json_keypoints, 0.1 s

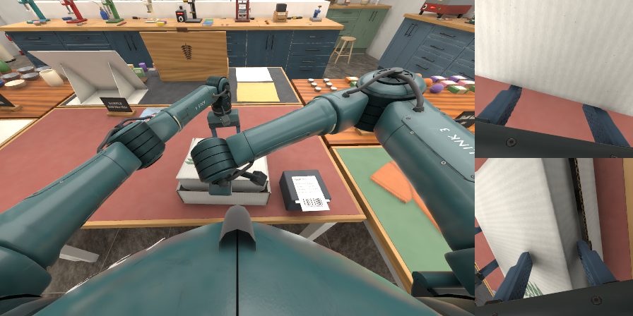R 372 34 122, 48 -2 -88, -88 3 -48, 60. L 585 39 66, -12 -11 -99, 1 99 -12, 81. Base. Head 0 49. Camera 107 0 501, 66 0 -75, 0 -100 0
{"right": {"points": [314.8, 36.0, 227.6, 407.2, 32.4, 141.3, 336.8, 34.8, 103.0]}, "left": {"points": [599.3, 52.1, 184.8, 586.0, 88.8, 60.5, 584.7, -11.6, 72.2]}, "base": [0.0, 0.0, 0.000], "head": [0.000, 0.851]}

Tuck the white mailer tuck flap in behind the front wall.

{"right": {"points": [314.1, 35.4, 224.6, 407.0, 32.1, 138.9, 337.8, 34.5, 100.4]}, "left": {"points": [599.4, 52.1, 184.5, 585.6, 88.7, 60.3, 584.6, -11.7, 72.0]}, "base": [-0.2, 0.0, 0.000]}
